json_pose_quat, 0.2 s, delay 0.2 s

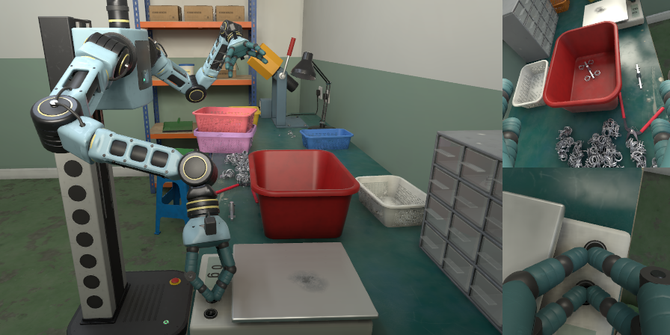R 348 -683 70, 11 -49 -86, -98 -21 0, 0, tips 19 -5 131, 19 8 131, -19 7 130, -19 -6 130. L 446 101 424, 22 -83 -52, -94 -4 -35, 112, tips 19 66 131, 19 -66 131, -19 -66 131, -19 66 131. Camera 385 -1240 487, 6 95 -32, 100 -6 0
{"right": {"position": [0.348, -0.683, 0.070], "rotation": [0.164, 0.752, -0.606, 0.204], "gripper": 0.000, "thumb": [0.019, -0.005, 0.131], "index": [0.019, 0.008, 0.131], "middle": [-0.019, 0.007, 0.130], "ring": [-0.019, -0.006, 0.130]}, "left": {"position": [0.446, 0.101, 0.424], "rotation": [0.211, 0.567, -0.661, 0.443], "gripper": 0.112, "thumb": [0.019, 0.066, 0.131], "index": [0.019, -0.066, 0.131], "middle": [-0.019, -0.066, 0.131], "ring": [-0.019, 0.066, 0.131]}}

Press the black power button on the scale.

{"right": {"position": [0.349, -0.671, 0.089], "rotation": [0.163, 0.761, -0.595, 0.201], "thumb": [0.019, -0.004, 0.130], "index": [0.019, 0.004, 0.129], "middle": [-0.019, 0.003, 0.129], "ring": [-0.019, -0.003, 0.129]}}
